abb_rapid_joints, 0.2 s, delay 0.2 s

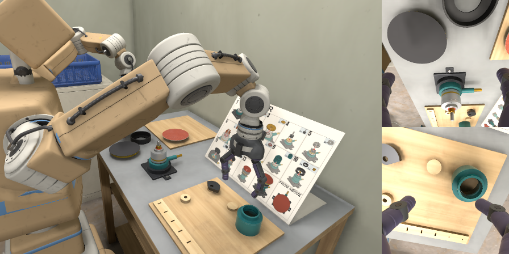R joints 138 28 -144 78 -69 43 -151, 460 -372 128, -1 1 -100, 18 -98 -1, 77, tips 0 -47 146, 0 47 147. L joints 129 36 -106 110 -63 32 -7, 381 154 137, 0 -34 -94, 100 -1 0, 126, tips 0 75 146, 0 -74 147. Torso joints 369. Base. Camera 39 -721 524, 53 74 -41, 83 -56 5
T_ROB_R: MoveAbsJ [138.1,28.2,-143.9,78.3,-69.5,43.4,-151.1], vmax, fine, tool0;
T_ROB_R: g_MoveTo 76.7;
T_ROB_R: Set_thumb [0.0,-46.7,145.9];
T_ROB_R: Set_index [0.0,46.6,146.7];
T_ROB_L: MoveAbsJ [128.7,35.9,-106.0,110.5,-62.5,31.9,-7.4], vmax, fine, tool0;
T_ROB_L: g_MoveTo 126.1;
T_ROB_L: Set_thumb [0.0,74.6,145.9];
T_ROB_L: Set_index [0.0,-74.3,146.6];
Set_torso [369.0];
Set_base [0.0,0.0,0.0];

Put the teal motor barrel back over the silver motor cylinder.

T_ROB_R: MoveAbsJ [131.9,32.3,-144.9,73.3,-68.1,39.0,-159.0], vmax, fine, tool0;
T_ROB_R: g_MoveTo 77.1;
T_ROB_R: Set_thumb [0.0,-46.9,145.9];
T_ROB_R: Set_index [0.0,46.9,146.7];
T_ROB_L: MoveAbsJ [128.8,35.9,-106.0,110.5,-62.6,32.0,-7.4], vmax, fine, tool0;
T_ROB_L: Set_thumb [0.0,74.9,145.9];
T_ROB_L: Set_index [0.0,-74.2,146.7];
Set_base [0.1,0.1,0.0];
